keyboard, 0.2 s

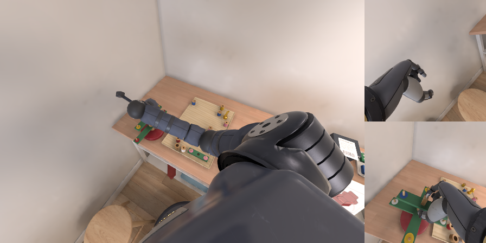R -190 584 491, -30 93 20, 52 -2 85, 23, tips 16 23 124, 15 76 125, 6 44 63, -10 43 56, -22 41 51. L -497 525 -111, -16 97 20, 62 26 -74, 26, tips 15 -18 124, 15 -75 126, 7 -44 74, -10 -40 66, -22 -39 60. Base. Head -40 54. Camera 781, 0 81 59, 100 0 0

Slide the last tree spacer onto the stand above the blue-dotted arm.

R> r4 z2 thumb -1 0 0 middle 0 -1 4 ring 0 -1 2 little -1 -1 4
